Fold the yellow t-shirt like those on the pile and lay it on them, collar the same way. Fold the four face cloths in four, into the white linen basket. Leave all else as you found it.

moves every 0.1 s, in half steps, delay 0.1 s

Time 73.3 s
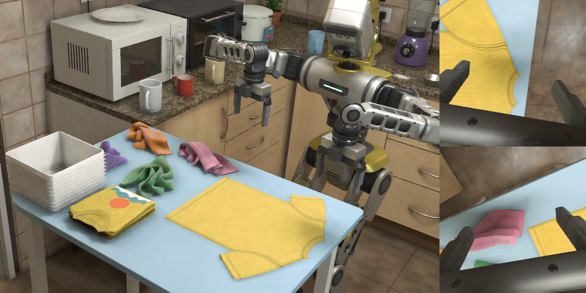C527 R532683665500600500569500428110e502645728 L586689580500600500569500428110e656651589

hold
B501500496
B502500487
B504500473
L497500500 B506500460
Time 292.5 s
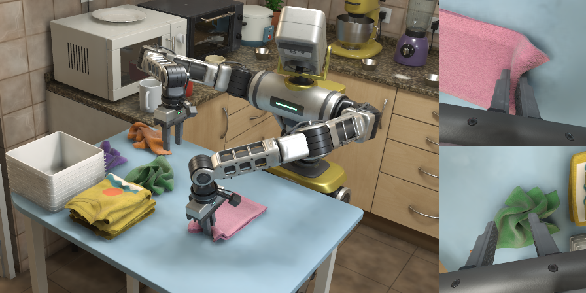C527 R472689622500600500441500419042e450646689 L503723565514597519443523421009e564652568

Le509542489
Le507544491
Re500500500 L500506500e508546493
Le508544496
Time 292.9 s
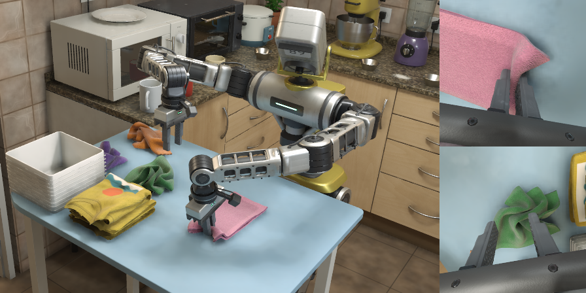C527 R472688622500600500441500419042e450646689 L503722565514597519443523421009e566660566

Le503546500
Le500546503
Le499542504
L500500500497500500500e502534504
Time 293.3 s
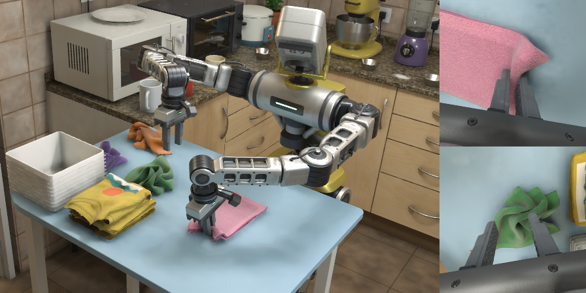C527 R472689622500600500441500419042e450646689 L503723565514597519443523421009e566669566

L502488501495500503500e509512495
L505474507492500507500e520494485
L510460510488500508500e529488480
L512458514486500512500
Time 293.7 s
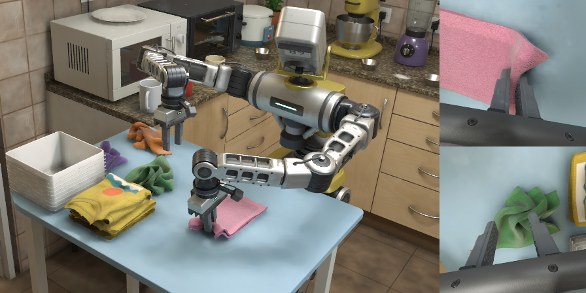C527 R472689622500600500441500419042e450646689 L503719566511598515442518420009e568672565

L512462517486500512500
L514466521487500513500
L518470525488500516500
L523476532487502520500
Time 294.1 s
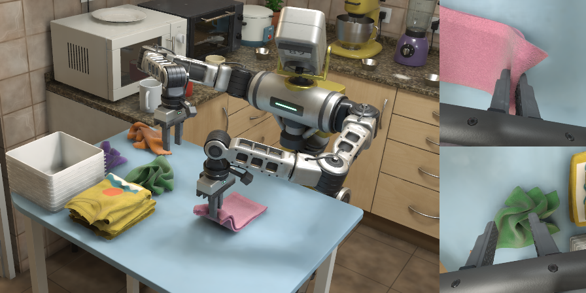C527 R472689622500600500441500419042e450646689 L506712570503600506441506419009e575670560

L527480537487502520500
L528484538488500518500
L527490540488500518500
L527500540488502518500e527534496
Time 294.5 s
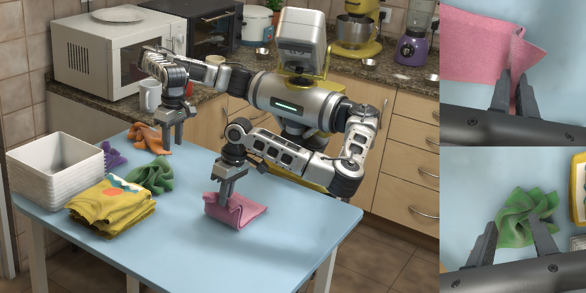C527 R472689622500600500441500419042e450646689 L512707578487599495441488420009e584670556

L527508540488504518500e512592514
L527514537488500518500e502624532
L525518536488498518500e502616540
L525518533486500517500e506592538
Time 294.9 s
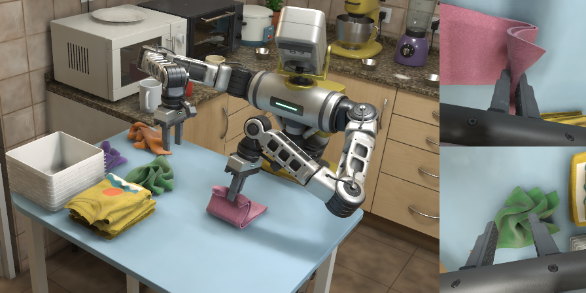C527 R472689621500600500441500419042e450646689 L518709586473595486443473422009e587686559

L523522532488500516500e510574536
L520526529488498516500e515562532
L519532528486498514500e522554530
L517532524488500511500e524542524
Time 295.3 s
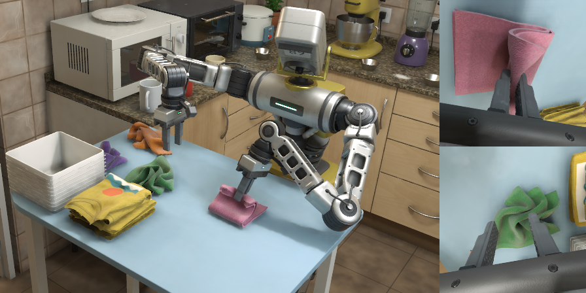C527 R472689622500600500441500419042e450646689 L522713592462590478448459425009e589703566

L513526516491500508500e522530517
L507518508495500506500
L502508504
hold
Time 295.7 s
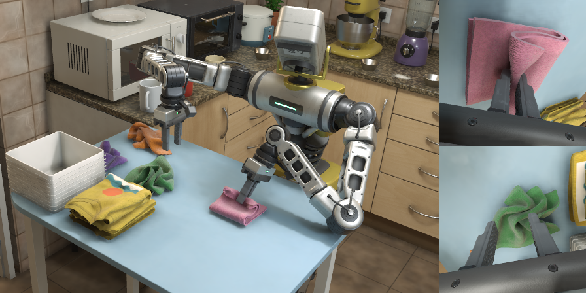C527 R472689622500600500441500419042e450646689 L524717595457586472451452428009e594709570

hold
hold
L509502502498506496510
L510494503495514493515
L510484503491520493500
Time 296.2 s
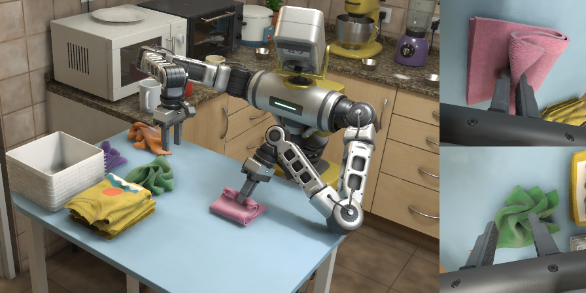C527 R472689622500600500441500419042e450646689 L524718596457586472449452429016e594709570

L505476504488526493500
L505476509486528492500e489464478
L508476506485528490507e487458474
L507476503488530490500e490458477
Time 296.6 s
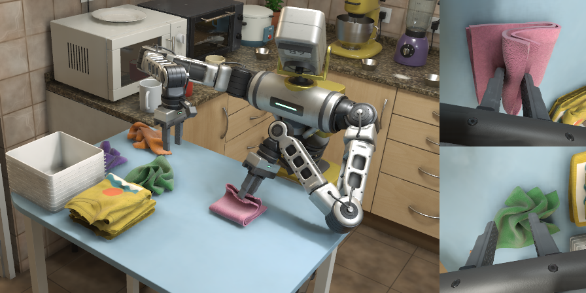C527 R472689622500600500441500419042e450646689 L526714597457586473435450443024e591704567

L506476499488530490500e497456475
L505474497489530491500e503444471
L505474494490530490504e507438469
L506470492492530488500e509434469
